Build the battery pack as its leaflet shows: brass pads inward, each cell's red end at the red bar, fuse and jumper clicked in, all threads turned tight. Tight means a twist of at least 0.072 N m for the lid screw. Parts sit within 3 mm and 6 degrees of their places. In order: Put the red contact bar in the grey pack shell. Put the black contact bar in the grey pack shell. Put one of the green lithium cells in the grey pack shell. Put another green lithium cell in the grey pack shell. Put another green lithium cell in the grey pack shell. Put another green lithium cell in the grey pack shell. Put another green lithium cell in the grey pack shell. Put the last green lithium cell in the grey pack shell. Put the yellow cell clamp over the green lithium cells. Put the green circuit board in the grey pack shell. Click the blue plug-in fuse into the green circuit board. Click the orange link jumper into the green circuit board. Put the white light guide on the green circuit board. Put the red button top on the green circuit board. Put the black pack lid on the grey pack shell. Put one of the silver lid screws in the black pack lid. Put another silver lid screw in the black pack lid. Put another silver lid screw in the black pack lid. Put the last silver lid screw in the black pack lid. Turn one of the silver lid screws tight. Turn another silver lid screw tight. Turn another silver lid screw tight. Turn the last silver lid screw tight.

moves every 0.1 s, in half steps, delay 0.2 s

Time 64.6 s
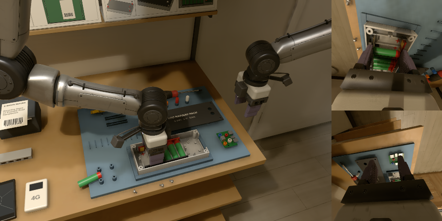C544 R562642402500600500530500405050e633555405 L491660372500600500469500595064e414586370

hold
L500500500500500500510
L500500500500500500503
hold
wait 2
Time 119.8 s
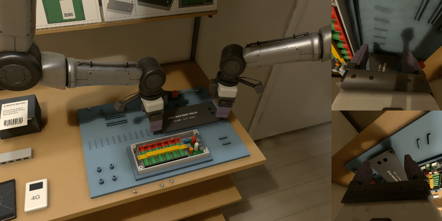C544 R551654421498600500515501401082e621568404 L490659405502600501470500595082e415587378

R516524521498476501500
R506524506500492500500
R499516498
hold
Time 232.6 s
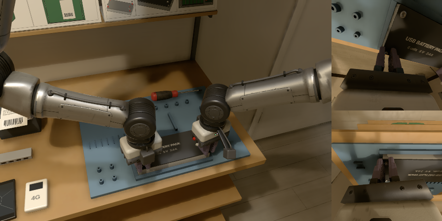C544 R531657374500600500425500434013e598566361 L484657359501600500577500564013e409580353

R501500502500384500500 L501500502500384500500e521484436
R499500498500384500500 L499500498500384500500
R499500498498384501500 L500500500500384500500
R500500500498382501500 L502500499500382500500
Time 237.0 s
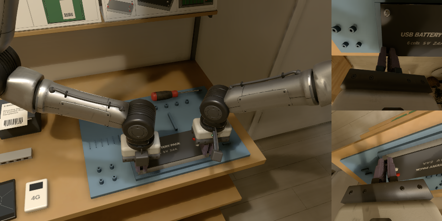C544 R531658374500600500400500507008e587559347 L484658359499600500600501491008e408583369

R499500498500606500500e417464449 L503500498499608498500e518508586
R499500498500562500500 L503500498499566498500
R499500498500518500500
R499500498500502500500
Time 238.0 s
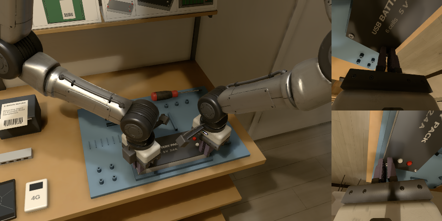C544 R531658374500600500430500572010e571551336 L484658359500600500568500427012e412585385

hold
R501498502500488500500 L500500500500490500500
R501496502500444500500 L500496500500446500500
R500496500500402500500e581534548 L502494499500402500500
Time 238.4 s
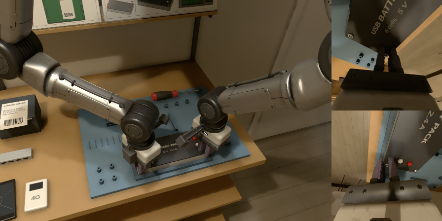C544 R531658374500600500428500569013e572552337 L484658359500600500570500429013e412585384

R502498499500386500500 L502496499500384500500
R503498501500384500500 L500500500500384500500
R500500500498384501500 L500500500502382499500
R500502500497384499500e560544585 L500500500502384499500
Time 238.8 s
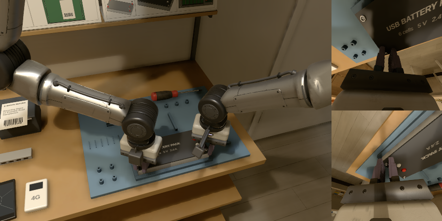C544 R531657374500600501400500495013e589559349 L484657359500600500600500502013e408583367

R500502500500384500500 L500500500500384500500
R501500502500384500500 L499500503500384500500
R502500499500384500500 L500500500500384500500e517484434
R500500500498382501500 L500500500500382500500
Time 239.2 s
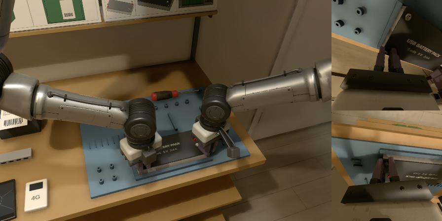C544 R531657374500600500433500426013e600568366 L484657359500600500570500572013e409579350

R501500502497384499500 L500500500500382500500
R498500501499384498500 L500500500501384502500
R499500498500384500500 L500500500501384502500
R500502500498384501500e495526584 L500500500500384500500e537478440
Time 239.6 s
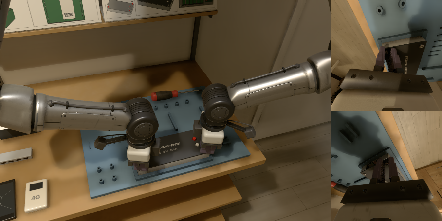C544 R531657374500600500527500404013e604575384 L484657359500600500476500597013e415575335

R501502502498382501500 L500500500502384499500
R499500503500384500500 L501500502502384499500
R499500498500384500500 L501500497500382500500e557472444
R499500498500382500500 L501500497500382500500
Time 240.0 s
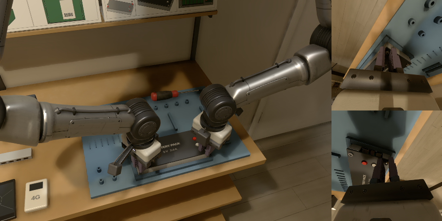C544 R531657374500600500587500451013e602580401 L484657360500600500415500553013e425570321

R498500501500384500500 L501500502500384500500
R498500501499384498500 L501498502500384500500
R500500500497384499500 L500498500500384500500e584466460
R500500500498382501500 L500500500500382500500
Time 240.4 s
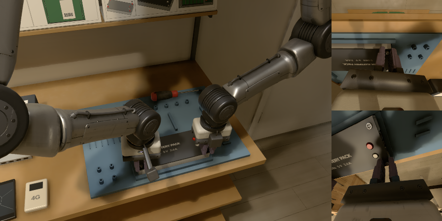C544 R531657374500600500588500547013e595584416 L484657359500600500410500456013e441562310

R500502500500384500500 L501504502500384500500
R500504500499396498487 L502504499500396500487e595468489
R499504503499438498500 L499502498501438502500
R498502501500480500500 L498500501501480502500
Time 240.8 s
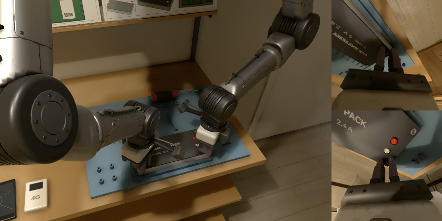C544 R531658374500600500530500595013e585587431 L485658359501600500467500406013e461555305

hold
hold
hold
R500500500500512500500 L501500502500512500500
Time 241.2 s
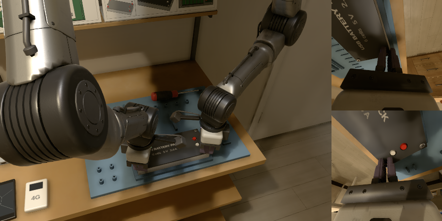C544 R531658374500600500513500599007e583587432 L484658359500600500484500401008e464554305

R500500500500554500500 L502500503500556500500
R499500498500598500500 L502500503500598500500e406534513
R499500498500614500500 L504500502500614500500
R499500498498618501500 L504500502500618500500
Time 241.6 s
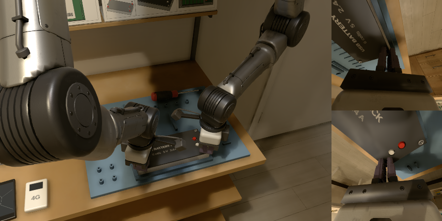C544 R531658374501600500550499587007e589586426 L484658359499600500448500415008e453558306

R499500498499618503500 L504500502499618498500e406538542
R499500498500618500500 L504500502501620497500
R499500498500618500500 L504500502501620497500
R499500498500618500500 L504500502500618500500
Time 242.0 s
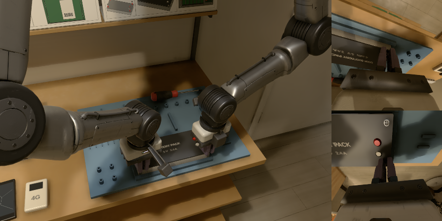C544 R531658374500600500596500527007e598583411 L484658359499600500403499476008e433566314

R499500498500618500500e519482433 L506500501500618500500
R499500498500620500500 L506500501502620499500
R499500498500620500500 L506500501501620497500e448528567
R499500498501618502500 L506500501499618498500
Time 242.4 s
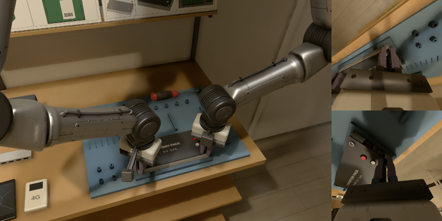C544 R531658374501600500574500433007e603579395 L484658359499600500428499569008e421572327

R499500498501618502500 L506500501499618498500
R499500498500618500500 L506500501502620499500
R499500498500618500500 L506500501502620499500
R499500498500618500500 L506500501499618498500e477520575
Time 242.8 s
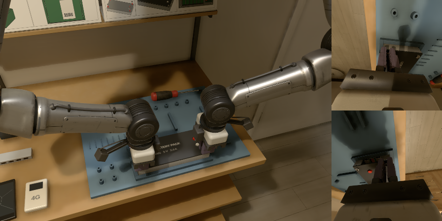C544 R531658374500600500493500400007e603573378 L484658359499600500510500600007e412577341

R500500500500618500500 L504500500499618498500
R500500500500618500500e465466420 L504500500501618497500
R500500500500620500500 L504500500502620499500
R500500500500620500500 L504500500500620500500
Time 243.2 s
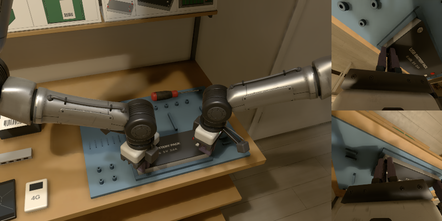C544 R531658374500600500418500442008e597566360 L484658359500600500583500555007e408581357

R500500500500618500500 L504500502500620500500
R500500500500618500500e427458431 L504500502499620498500e508512590
R500500500502620499500 L506500501499620498500
R500500500502608499500 L506500501499608498500
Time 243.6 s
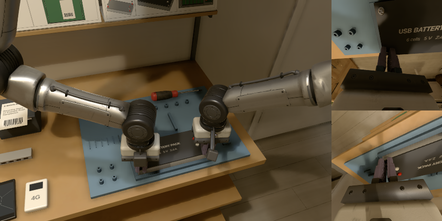C544 R531658374500600499401500517007e583557344 L484658359499600500598501480008e409584374

R500500500502564499500e449480473 L506500501499566498500
R500500500500522500500 L504500500
hold
hold
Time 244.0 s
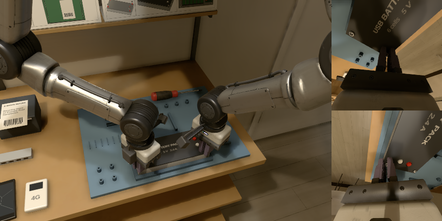C544 R531658374500600500430500571007e572551337 L484658359499600500568500427007e412585385

L502500499500500500500
hold
hold
hold
L500500500
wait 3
R503500501500500500510 L500500500500500500510
R503500501500500500506 L500500500500500500506
hold
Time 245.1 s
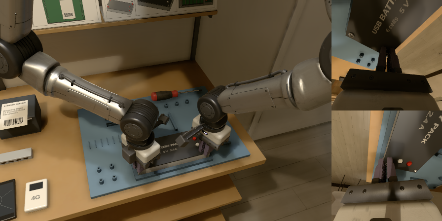C544 R531658374500600500430500571007e572552337 L484658359499600500568500427008e412585385

hold
R500500500
L500500500
R499500498500500500507 L500500500500500500507
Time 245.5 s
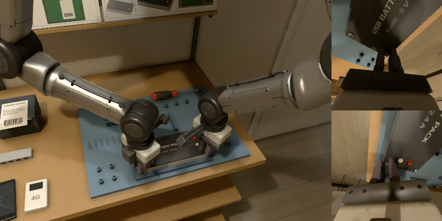C544 R531658374500600500430500571013e572552337 L484658359499600500568500427013e412585385

R500494500 L502492499
R500482500 L503482501e492498488
R500484500 L503484501502502499500e491498487
R500494500
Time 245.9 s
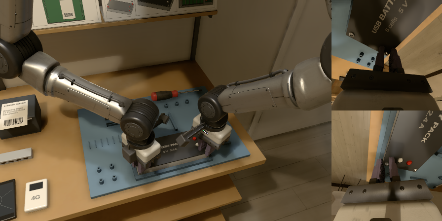C544 R531656374500600500430500571020e572550336 L484656359499600500568500427020e411584384

L500500500500500500500
hold
hold
hold
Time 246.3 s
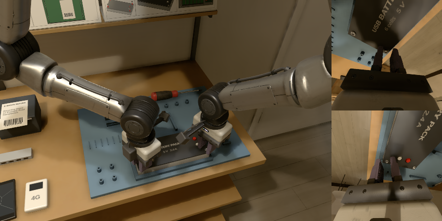C544 R531655374500600500430500571020e572550336 L484655359500600500568500426020e410584384

hold
L498500501
L497500499
L497500499
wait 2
R500500500500480500480 L500502500500480500480
R500500500500456500500 L498502501500456500500
